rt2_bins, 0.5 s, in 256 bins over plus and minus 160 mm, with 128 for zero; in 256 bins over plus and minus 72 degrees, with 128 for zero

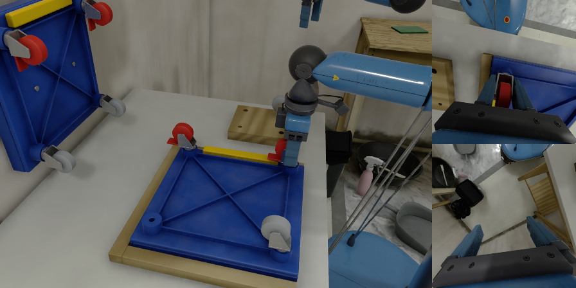R 529 -341 225, 0 0 -100, 0 100 0, 94. L 309 258 88, 1 0 -100, -37 93 0, 36. Base. Camera 86 912 580, 45 -68 -57, -83 -56 2

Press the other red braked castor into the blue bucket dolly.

0 128 128 128 128 128 128 0 129 128 134 128 128 128 254 128 128 128
